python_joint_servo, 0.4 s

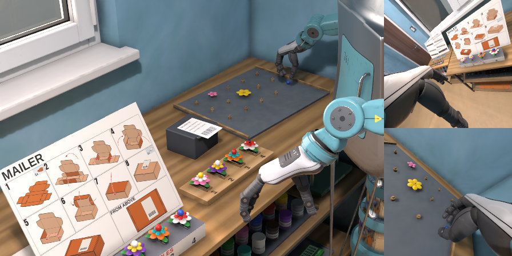R joints -52 28 50 96 43 -38 26, 99 -671 68, 0 0 -100, 54 -84 0, 23, tips 15 28 124, 24 66 125, 7 66 125. L joints 39 98 -42 129 68 -47 37, 408 387 294, 0 0 -100, -99 12 0, 96, tips 15 12 123, 21 -106 124, 4 -106 125. Torso joints 332. Base. Camera 654 1257 971, -9 -87 -49, -99 13 -4
right.servo_j([-0.916, 0.491, 0.879, 1.676, 0.746, -0.656, 0.458])
right.gripper.move(0.023)
right.move_thumb(0.015, 0.028, 0.124)
right.move_index(0.024, 0.066, 0.125)
right.move_middle(0.007, 0.066, 0.125)
left.servo_j([0.686, 1.713, -0.736, 2.248, 1.182, -0.824, 0.653])
left.gripper.move(0.096)
left.move_thumb(0.015, 0.012, 0.123)
left.move_index(0.021, -0.106, 0.124)
left.move_middle(0.004, -0.106, 0.125)
torso.move(0.332)
base.move(0.000, 0.000, 0.000)

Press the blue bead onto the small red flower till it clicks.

right.servo_j([-0.881, 0.561, 0.886, 1.463, 0.917, -0.584, 0.270])
right.move_thumb(0.015, 0.027, 0.124)
right.move_index(0.024, 0.065, 0.125)
left.servo_j([0.685, 1.713, -0.737, 2.247, 1.180, -0.823, 0.654])
